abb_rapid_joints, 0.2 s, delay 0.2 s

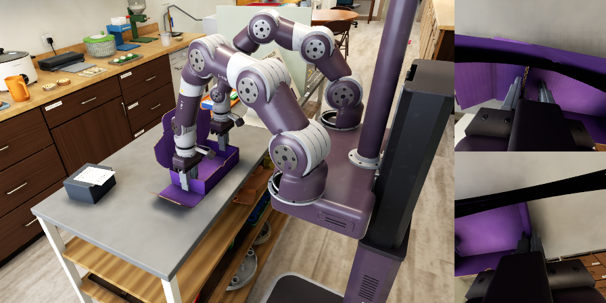R joints -12 36 24 92 1 28 11, 458 -103 54, -1 0 -100, 1 -100 0, 8. L joints -12 40 25 90 -6 25 18, 459 118 24, 0 5 -100, 0 -100 -5, 36. Torso joints 760. Base. Camera -114 739 673, 47 -71 -53, -85 -53 -5
T_ROB_R: MoveAbsJ [-12.0,35.9,24.1,91.8,0.5,28.4,11.0], vmax, fine, tool0;
T_ROB_R: g_MoveTo 8.4;
T_ROB_L: MoveAbsJ [-11.7,40.4,24.6,90.3,-6.3,25.4,17.6], vmax, fine, tool0;
T_ROB_L: g_MoveTo 36.3;
Set_torso [759.7];
Set_base [0.0,0.0,0.0];

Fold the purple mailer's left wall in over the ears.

T_ROB_R: MoveAbsJ [-12.0,36.1,24.2,91.7,0.3,28.2,11.1], vmax, fine, tool0;
T_ROB_R: g_MoveTo 0.0;
T_ROB_L: MoveAbsJ [-10.6,40.6,25.0,90.3,-8.9,25.1,18.8], vmax, fine, tool0;
T_ROB_L: g_MoveTo 26.3;
